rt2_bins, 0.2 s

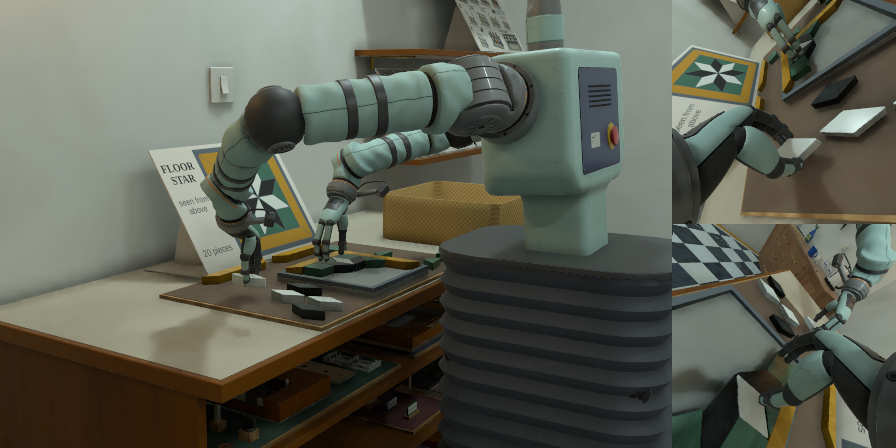R 458 18 64, 1 0 -100, 0 100 0, 54, tips 12 6 105, 20 72 105, 6 72 106. L 504 234 56, 1 1 -100, -41 91 0, 27, tips 13 -18 104, 20 -58 105, 6 -58 105. Base. Camera -441 1390 423, 54 -83 -18, -84 -54 0

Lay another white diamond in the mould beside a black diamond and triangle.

0 117 103 128 128 128 128 85 128 128 128 128 128 128 128 128 128 117 98 135 129 129 161 219 128 126 128 128 129 128 127 129 128 128 128 128
